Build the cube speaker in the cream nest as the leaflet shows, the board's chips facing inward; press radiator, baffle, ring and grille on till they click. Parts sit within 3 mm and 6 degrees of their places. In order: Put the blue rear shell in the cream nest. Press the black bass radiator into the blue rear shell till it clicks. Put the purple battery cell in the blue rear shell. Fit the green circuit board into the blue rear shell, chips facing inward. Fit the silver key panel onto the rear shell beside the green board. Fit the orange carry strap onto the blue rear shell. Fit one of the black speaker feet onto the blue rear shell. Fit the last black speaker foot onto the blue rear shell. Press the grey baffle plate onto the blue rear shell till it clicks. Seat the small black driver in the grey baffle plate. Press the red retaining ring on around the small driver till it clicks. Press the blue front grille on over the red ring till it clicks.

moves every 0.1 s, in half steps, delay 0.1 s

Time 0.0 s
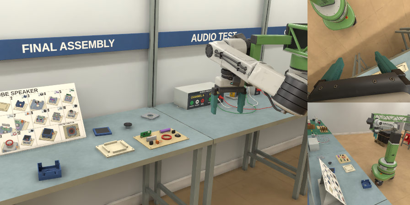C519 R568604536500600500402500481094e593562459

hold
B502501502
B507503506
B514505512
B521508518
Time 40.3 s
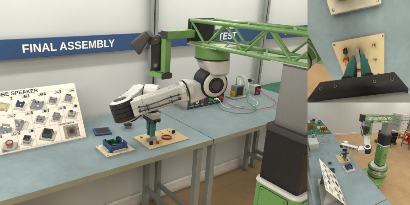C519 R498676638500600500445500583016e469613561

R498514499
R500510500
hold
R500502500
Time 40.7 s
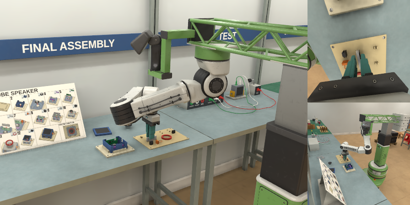C519 R497679638500600500445500583016e470615560

R500500500500500500484
hold
hold
hold
hold
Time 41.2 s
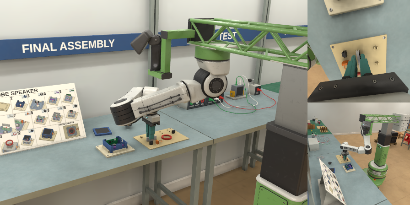C519 R497679638500600500445500583010e470615560

hold
R501496498
R501478498
R497458497
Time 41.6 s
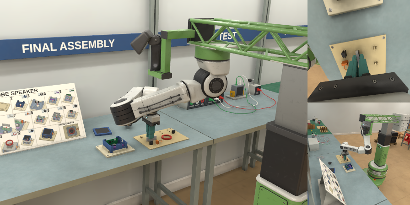C519 R497679638499600501445499583008e470615560

R477442491
R454440483
R428456475
R410474469
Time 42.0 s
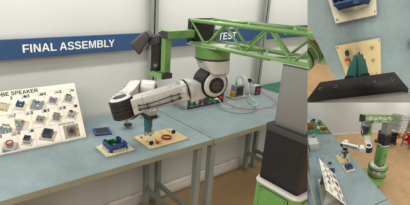C519 R492668636500600500444500583006e469609557

R399484466
R399486466e507470461
R399486466e506474467
R399486466e506480474
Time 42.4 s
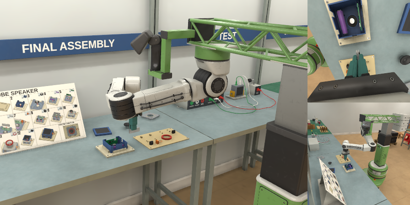C519 R472664630500600500445500583006e470603547

R403488467
R412492471
R437506479498500500500
R461520485
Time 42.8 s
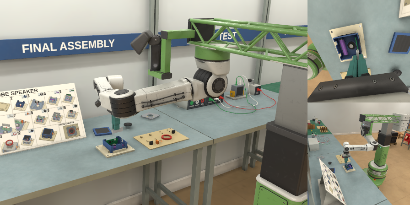C519 R452661623500600500445500583006e471600543

R482528494
R493526498
R498516500
R500508500
